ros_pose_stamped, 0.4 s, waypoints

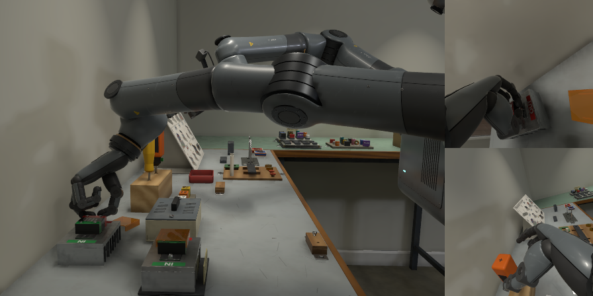R 666 -298 1090, 82 4 -58, 5 -100 0, 54, tips 17 -1 124, 28 94 125, 6 44 75, -13 40 66. L 740 57 903, -12 26 -96, -93 -38 1, 0, tips 17 -35 108, 25 -54 109, 6 -44 69, -13 -41 62. Base. Camera 413 770 1160, 11 -98 -15, -99 -11 1
right_pose: {position: {x: 0.6658, y: -0.2983, z: 1.0902}, orientation: {x: -0.887, y: -0.023, z: -0.460, w: 0.011}}
right_gripper: {position: 0.0536}
right_thumb: {thumb_x: 0.0167, thumb_y: -0.0014, thumb_z: 0.1238}
right_index: {index_x: 0.0279, index_y: 0.0938, index_z: 0.1252}
right_middle: {middle_x: 0.0056, middle_y: 0.0436, middle_z: 0.0749}
right_ring: {ring_x: -0.0131, ring_y: 0.0400, ring_z: 0.0664}
left_pose: {position: {x: 0.7403, y: 0.0572, z: 0.9028}, orientation: {x: -0.821, y: 0.553, z: 0.122, w: 0.075}}
left_gripper: {position: 0.0000}
left_thumb: {thumb_x: 0.0172, thumb_y: -0.0351, thumb_z: 0.1080}
left_index: {index_x: 0.0245, index_y: -0.0540, index_z: 0.1094}
left_middle: {middle_x: 0.0056, middle_y: -0.0439, middle_z: 0.0692}
left_ring: {ring_x: -0.0133, ring_y: -0.0409, ring_z: 0.0618}
base: {forward: 0.0000, left: 0.0000, turn_left: 0.000}

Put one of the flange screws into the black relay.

right_pose: {position: {x: 0.6663, y: -0.2972, z: 1.0896}, orientation: {x: -0.887, y: -0.023, z: -0.460, w: 0.011}}
right_gripper: {position: 0.0540}
right_thumb: {thumb_x: 0.0167, thumb_y: -0.0024, thumb_z: 0.1238}
right_index: {index_x: 0.0280, index_y: 0.0943, index_z: 0.1250}
right_middle: {middle_x: 0.0056, middle_y: 0.0435, middle_z: 0.0746}
right_ring: {ring_x: -0.0133, ring_y: 0.0398, ring_z: 0.0656}
left_pose: {position: {x: 0.7403, y: 0.0572, z: 0.9008}, orientation: {x: -0.823, y: 0.549, z: 0.122, w: 0.074}}
left_thumb: {thumb_x: 0.0180, thumb_y: -0.0377, thumb_z: 0.1064}
left_index: {index_x: 0.0245, index_y: -0.0514, index_z: 0.1078}
left_middle: {middle_x: 0.0056, middle_y: -0.0439, middle_z: 0.0698}
left_ring: {ring_x: -0.0131, ring_y: -0.0409, ring_z: 0.0620}
